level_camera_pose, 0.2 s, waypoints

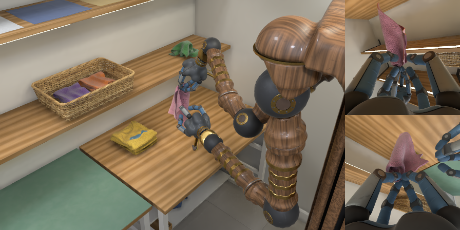R 30 797 1459, -44 85 29, -76 -18 -62, 3, tips 0 -17 177, 11 -2 177, 1 5 179, -10 2 177. L 41 885 1352, -37 5 93, -77 54 -34, 38, tips 0 29 179, 28 0 179, 0 -29 179, -29 0 179. Base. Camera 1196, -2 55 83, 100 3 0
R508699615456585529424482438003t500500500i500500500m500500500r500500500 L510721588463505593423554466038t500500500i500500500m500500500r500500500 B500500500

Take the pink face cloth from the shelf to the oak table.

R508699615456585529424481438001t500526482i461502468m499458461r541498466 L510721589
